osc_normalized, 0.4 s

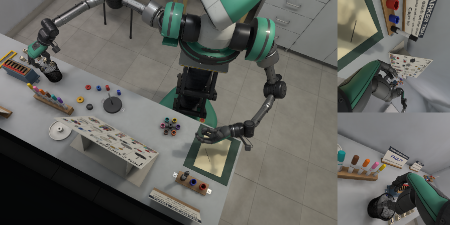R 252 -833 168, -4 -11 -99, 66 -75 6, 31, tips 15 24 124, 23 70 125, 6 70 125, -10 40 66, -22 39 60. L 487 14 196, 2 -92 39, -36 35 86, 32, tips 15 -23 124, 24 -70 126, 7 -70 125, -10 -40 66, -21 -39 59. Base. Camera 848 -139 1072, -44 -1 -90, -16 98 7

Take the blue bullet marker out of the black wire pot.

[0.007, -0.036, -0.233, -0.044, 0.111, -0.010, 0.60, -0.001, 0.029, 0.000, 0.000, -0.037, 0.000, 0.000, -0.032, 0.000, 0.000, 0.000, 0.000, 0.000, 0.000, 0.000, 0.000, 0.000, 0.000, 0.000, 0.000, 0.000, 0.33, 0.000, 0.000, 0.000, 0.000, 0.000, 0.000, 0.000, 0.000, 0.000, 0.000, 0.000, 0.000, 0.000, 0.000, 0.000, 0.000, 0.000, 0.000]
